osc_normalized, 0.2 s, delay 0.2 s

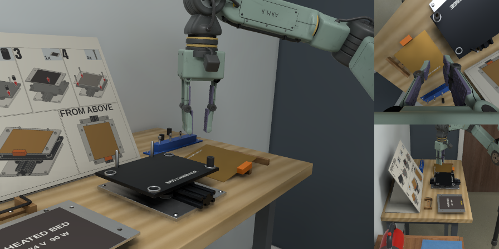R 555 246 101, -1 0 -100, 0 100 0, 30. Base. Camera -158 447 259, 95 -24 -21, -23 -97 5

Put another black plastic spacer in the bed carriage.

[0.279, -0.003, -0.017, 0.000, 0.000, 0.000, 0.50, 0.000, 0.000, 0.000]
